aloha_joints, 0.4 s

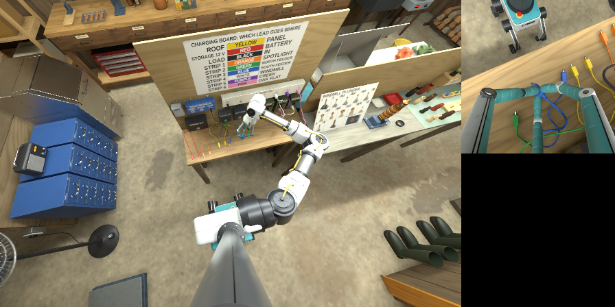R joints 69 55 -69 106 95 -90 13, 524 -223 88, -15 27 -95, 81 59 4, 6, tips 0 -5 197, 9 5 198, -10 5 198. Torso joints 428. Base. Camera 39 -23 1048, 36 -9 -93, -24 -97 0
[1.196, 0.957, -1.205, 1.849, 1.663, -1.565, 0.219, 0.03, 0.000, -0.005, 0.197, 0.009, 0.005, 0.198, -0.010, 0.005, 0.198, 0.428, 0.000, 0.000, 0.000]

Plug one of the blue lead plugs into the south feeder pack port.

[1.158, 1.052, -1.260, 2.067, 1.283, -1.342, -0.601, 0.08, 0.000, -0.004, 0.197, -0.018, 0.001, 0.186, 0.018, 0.000, 0.186, 0.428, 0.000, 0.000, 0.000]
